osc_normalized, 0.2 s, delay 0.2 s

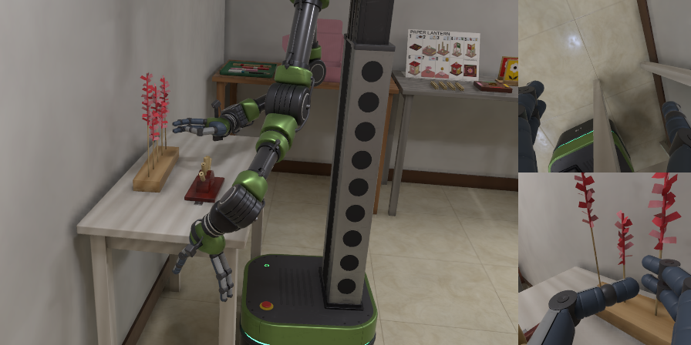R 432 130 876, 82 58 0, 58 -82 0, 10, tips 0 22 122, 12 49 147, -12 49 147. L 324 621 660, 12 2 -99, 86 -51 9, 126, tips 0 75 145, 12 -74 147, -12 -74 147. Camera 199 1739 1381, 0 -93 -36, -100 -2 4

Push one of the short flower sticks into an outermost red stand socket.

[0.000, -0.002, -0.094, 0.000, 0.000, 0.000, 0.85, 0.000, 0.000, 0.000, 0.000, 0.000, 0.000, 0.000, 0.000, 0.000, 0.003, -0.003, -0.092, 0.000, 0.000, 0.000, -1.00, 0.000, 0.000, 0.000, 0.000, 0.000, 0.000, 0.000, 0.000, 0.000]
